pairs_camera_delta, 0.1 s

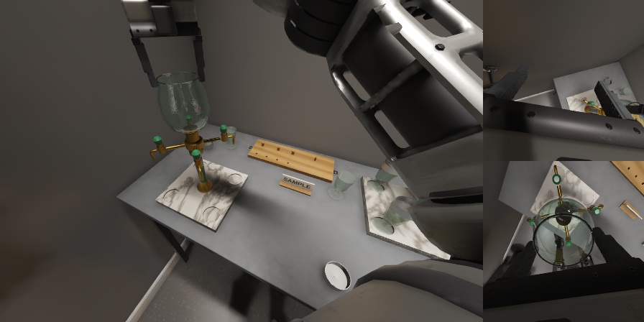R -139 -183 354, 0 73 68, 93 -25 27, 92. L -369 -191 152, -43 14 89, 79 -41 45, 110. Base. Head -20 43. Camera 510, 0 -73 -68

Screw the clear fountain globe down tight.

R: position x=+2 y=+1 z=-1 rotation rx=+0.0 ry=+19.4 rz=+18.1 grip=-4 | L: position x=+1 y=+0 z=-1 rotation rx=+0.0 ry=+0.0 rz=+0.0 | base forward=+0 left=+0 turn_left=+0.0
